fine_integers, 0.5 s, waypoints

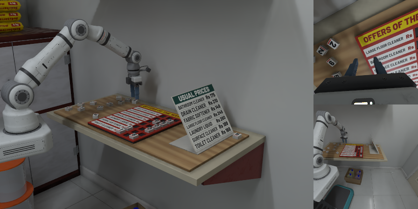R 689 116 957, 1 -1 -100, -4 -100 1, 47. Base. Camera -110 -1522 1501, 47 82 -31, 86 -50 -1
68885,11591,95685,31317,-619,136,4681,0,0,0

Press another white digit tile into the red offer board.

67252,23987,93768,28885,-12373,164,4681,-13,0,0
